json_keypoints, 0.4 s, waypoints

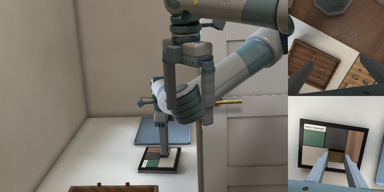R 363 -542 50, 0 -1 -100, -65 -76 0, 43. L 601 -42 398, 0 0 -100, 0 100 0, 128. Base. Camera 1104 654 706, -46 -84 -29, -86 50 -7
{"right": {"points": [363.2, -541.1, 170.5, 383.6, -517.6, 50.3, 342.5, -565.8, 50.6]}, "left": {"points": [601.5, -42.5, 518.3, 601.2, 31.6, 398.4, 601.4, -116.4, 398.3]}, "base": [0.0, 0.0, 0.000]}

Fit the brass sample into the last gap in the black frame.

{"right": {"points": [363.2, -542.5, 166.8, 381.2, -522.0, 46.7, 345.3, -564.1, 46.9]}, "left": {"points": [601.4, -42.7, 518.3, 601.2, 31.3, 398.3, 601.4, -116.7, 398.3]}}
